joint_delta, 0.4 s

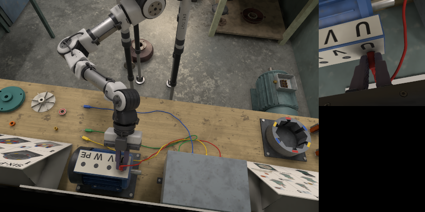R joints 57 73 -81 114 40 -76 54, 854 -3 188, 73 1 -68, 0 100 0, 12. Torso joints 674. Camera 966 106 854, -46 -2 -89, -12 99 4

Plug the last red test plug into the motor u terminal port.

R500502501502497498501513
